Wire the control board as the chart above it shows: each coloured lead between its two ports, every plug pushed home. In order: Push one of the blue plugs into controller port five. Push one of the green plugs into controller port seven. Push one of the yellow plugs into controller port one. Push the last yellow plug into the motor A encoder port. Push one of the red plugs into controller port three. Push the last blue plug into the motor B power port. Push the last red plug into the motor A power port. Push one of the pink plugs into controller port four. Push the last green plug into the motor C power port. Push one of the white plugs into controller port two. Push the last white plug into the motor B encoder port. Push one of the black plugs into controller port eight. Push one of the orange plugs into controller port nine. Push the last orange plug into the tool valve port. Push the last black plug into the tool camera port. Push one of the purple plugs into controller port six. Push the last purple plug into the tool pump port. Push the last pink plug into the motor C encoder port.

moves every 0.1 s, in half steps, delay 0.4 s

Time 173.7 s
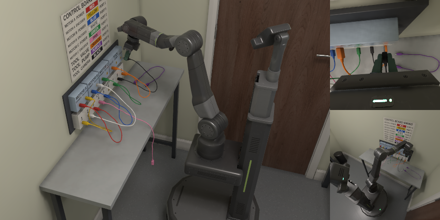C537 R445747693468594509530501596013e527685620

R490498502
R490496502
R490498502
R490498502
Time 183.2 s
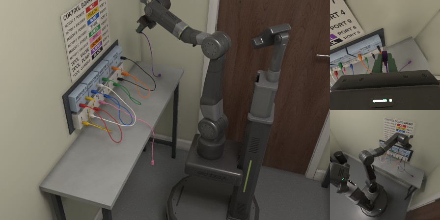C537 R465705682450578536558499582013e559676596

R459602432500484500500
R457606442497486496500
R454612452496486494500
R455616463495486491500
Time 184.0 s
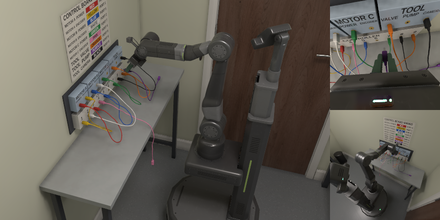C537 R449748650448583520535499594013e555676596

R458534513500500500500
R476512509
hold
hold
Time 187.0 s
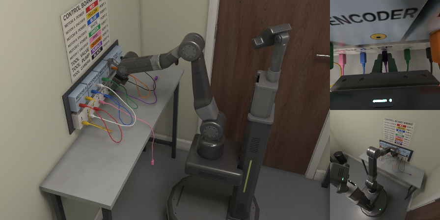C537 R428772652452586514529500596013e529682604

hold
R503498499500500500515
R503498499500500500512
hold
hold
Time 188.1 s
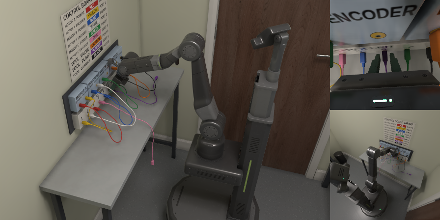C537 R428772652451586515529500596025e530681603

R544388492501502498500
R551386504499508497500
R559406526496520494500
R572442558494536488500
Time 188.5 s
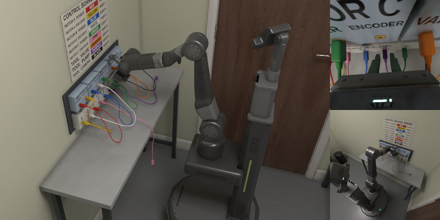C537 R432762651451586515529500596025e539679601

R579474586493548486500
R582496598492554485500
R583506601491556487500
R583512601489558486500
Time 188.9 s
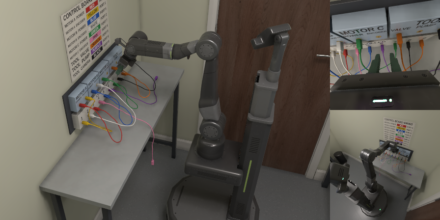C537 R443740654455587518539501592025e550677598

R581516600488558488500
R581520600485558489500
R578526601485560490500
R569536601484560492500
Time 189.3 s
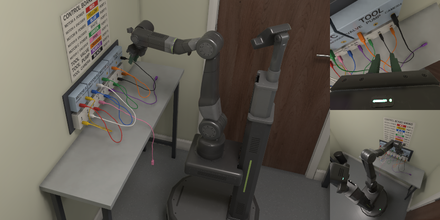C537 R461739675473593526572501569025e547677602

R558552598485560495500
R544570594484560497500
R530586583484556497500
R520600565486548498500
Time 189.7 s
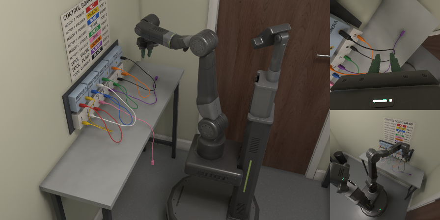C537 R478743696491597523595501532025e540680614

R514606546491536500500
R508604526497518501500
R505594509499506502500
R504572502
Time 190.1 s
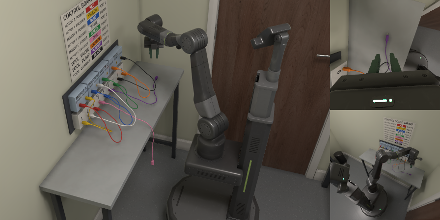C537 R486760716501599512599500490025e530688632

R502546501
R501520498
R501504498
hold
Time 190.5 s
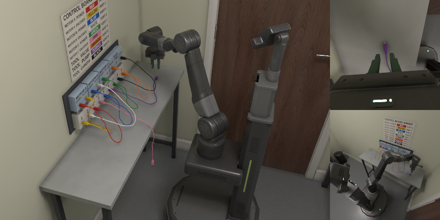C537 R487782721502600508597500477025e526693639

hold
hold
hold
R500496496
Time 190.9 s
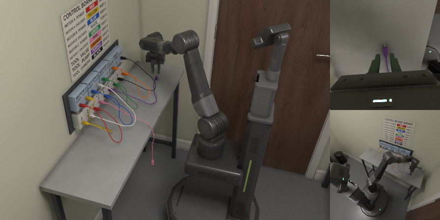C537 R487786721502600508597500477025e526694640

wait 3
R503522499503500499500
R505546503
R504550502
R504540502
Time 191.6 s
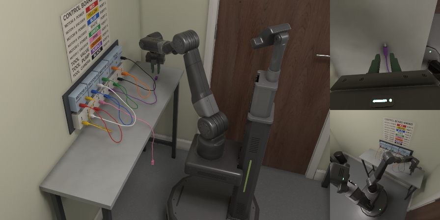C537 R487786721502600508597500477025e526694640

R503520499
R503506499
hold
R501498498
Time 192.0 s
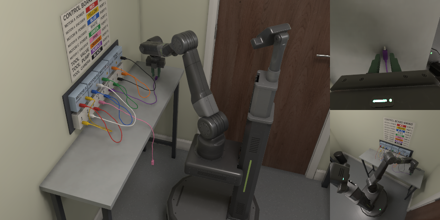C537 R488795722502600509597500477025e524696643

R501498498502500501475
hold
hold
hold
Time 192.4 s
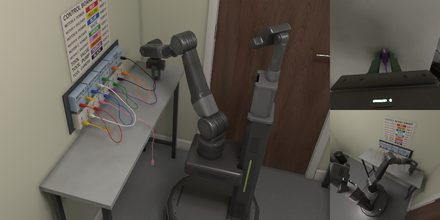C537 R488797722502600509597500477025e523696643

hold
hold
hold
hold
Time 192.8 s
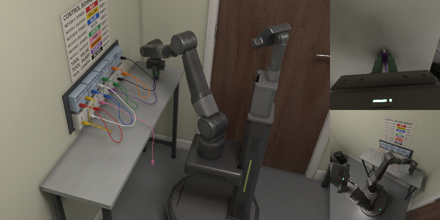C537 R488797722502600510597500477013e524696643

R511480492501484498500
R521460483504464497500
R532440469506448501500
R536430457506438501500
R531416448506436501500
R518406442506438501500
R503394437506440501500
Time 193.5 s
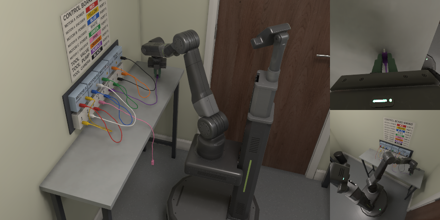C537 R492790719500599512600500501013e529691637

R487390434504442502500
R468394432500446500500
R451398430498448499500
R438406431496452498500
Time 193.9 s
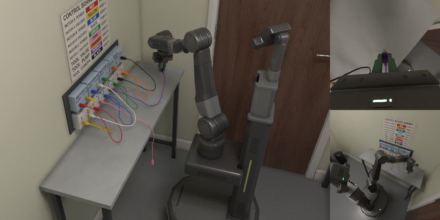C537 R496770707492598516589499547013e541681620

R424418431495454496500
R406438436495458496500
R391458444495462496500
R382478451494468493500
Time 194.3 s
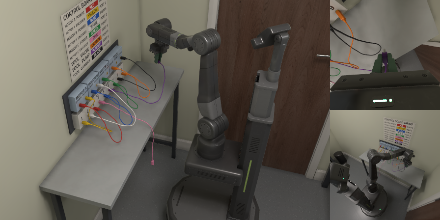C537 R487748692487598512564499577013e546678610

R380498459495472491500
R394526476498480495500
R411546496498488499500
R433544506
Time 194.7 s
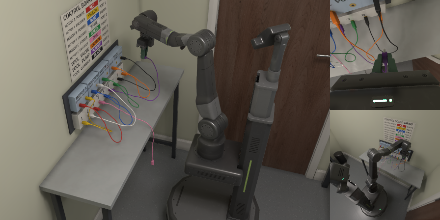C537 R465738680489599505539499592013e536681611

R453532511
R477514507
R493504501
hold
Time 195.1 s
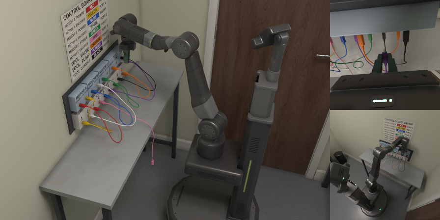C537 R445745678492600503529500596013e521687617

hold
hold
hold
hold
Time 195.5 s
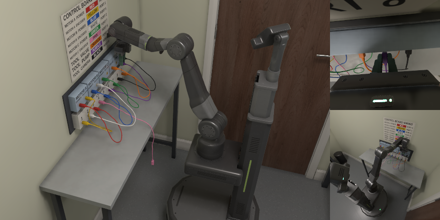C537 R441747679491600503529500596013e518688618

hold
hold
hold
hold
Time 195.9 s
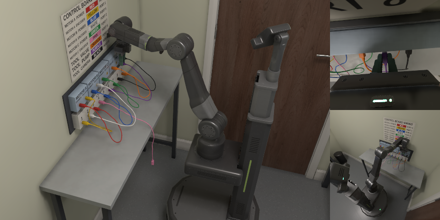C537 R441747679491600503529500596013e518688618

hold
R500498500501500498500
R496498503499500497500
R494500504499500497500
R492500503
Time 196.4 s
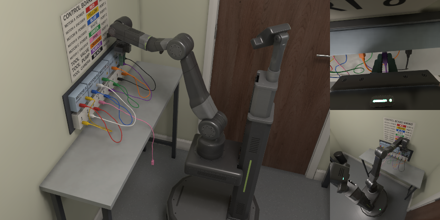C537 R441747679491600503529500596013e518688618

R493498501
R493498501
R493498501
R490498502
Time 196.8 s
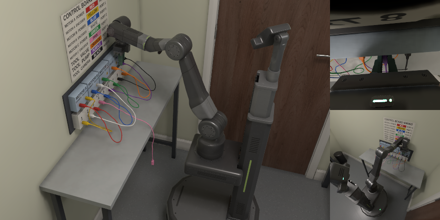C537 R440747680493600502529500596013e516690619

R490498502
R489498504
R487498505
R485498504
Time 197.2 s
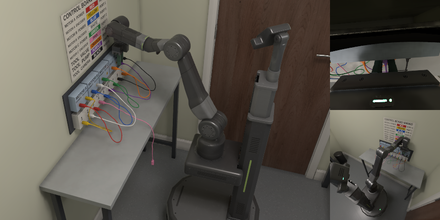C537 R438747680493600502529500596013e514691620

R492498503
R497498501
R500498500
hold
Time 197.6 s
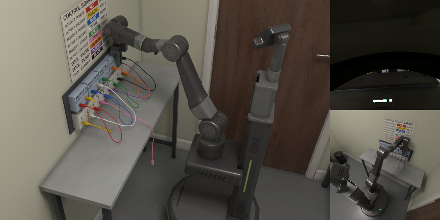C537 R437747680494600502529500596013e512693621

hold
R500498500501500503517
hold
hold
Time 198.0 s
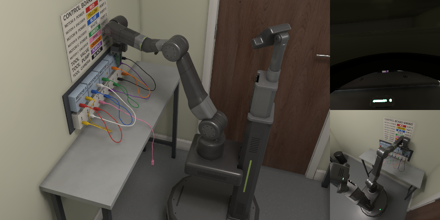C537 R437747680494600502529500596013e512692621

R500498500500500500500
hold
hold
R504484497
R507456494
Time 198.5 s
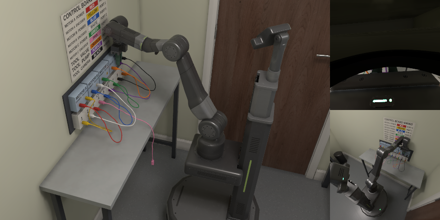C537 R436747680493600503529500596021e513692621

R520442476500502500500
R545448442500504500500
R563468413500504500500
R572494399502504501500
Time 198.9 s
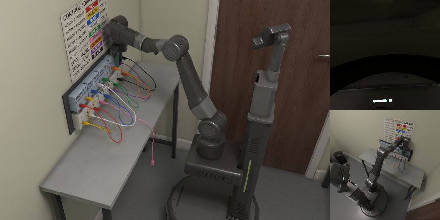C537 R437745680493600502529500596030e513692621

R571518396500504500500
R569530396498504499500
R566538398498506499500
R561546398500506500500
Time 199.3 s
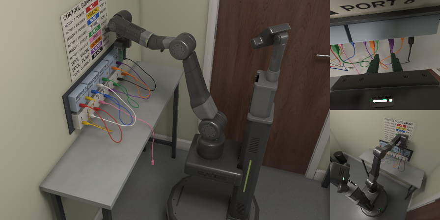C537 R447736667493600503532500595030e529682609

R558552401500504500500
R555556402498504499500
R552560403498506499500
R551562402500506500500
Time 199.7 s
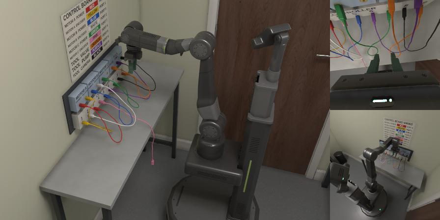C537 R461744645493600503536499593030e549677598

R550564404499504502500
R548568408499504502500
R541574418500504504500
R528578436502504510500
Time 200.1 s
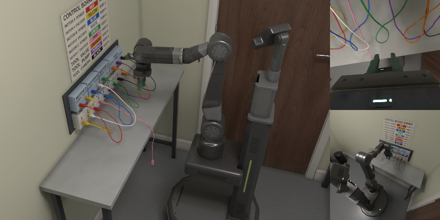C537 R472755626493600504539499592030e561676594

R513574459505502513500
R499562484505500513500
R495542497504500511500
R496520503
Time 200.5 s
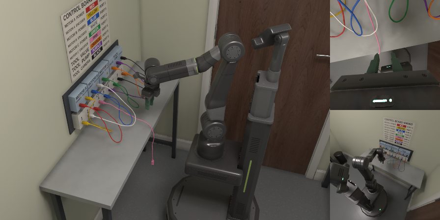C537 R483773604490599506542499591030e573677595

hold
hold
hold
hold
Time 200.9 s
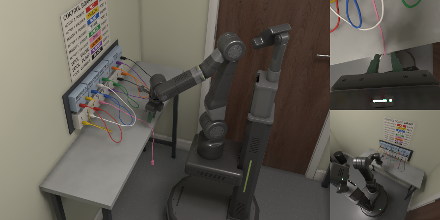C537 R483784601482598509543499590030e571676595

hold
R499502502
R498502504
hold
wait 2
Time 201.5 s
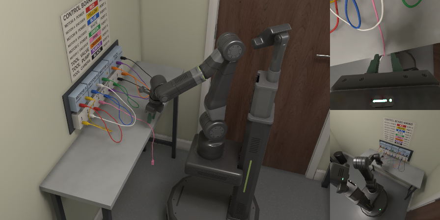C537 R483785601482598509543500590030e571676595

R495524502
R490546502
R489552504499500502500
R492542503
R495524502
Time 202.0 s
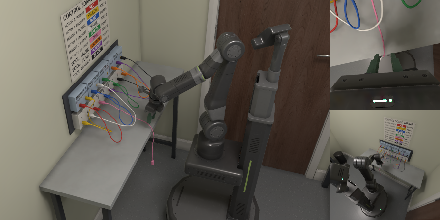C537 R483785602482598509543500590030e568676595

hold
hold
hold
hold
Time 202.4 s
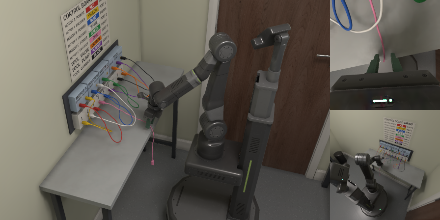C537 R481795602481598509543500590030e560676593

R500500500500500500470
hold
hold
hold
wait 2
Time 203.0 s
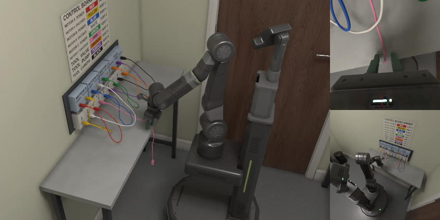C537 R480796602481598509543500590030e559676593

hold
hold
hold
hold
